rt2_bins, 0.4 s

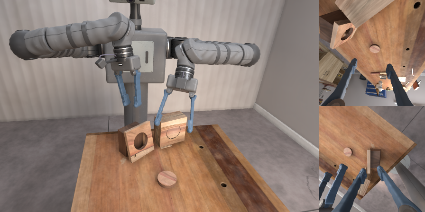R 478 -24 207, 14 14 -98, -64 -75 -20, 35. L 588 111 175, 50 -24 -84, 37 93 -5, 94. Camera 1138 -24 533, -88 13 -46, 13 99 5

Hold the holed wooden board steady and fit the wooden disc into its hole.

0 137 134 101 134 126 105 182 165 116 77 125 106 111 68
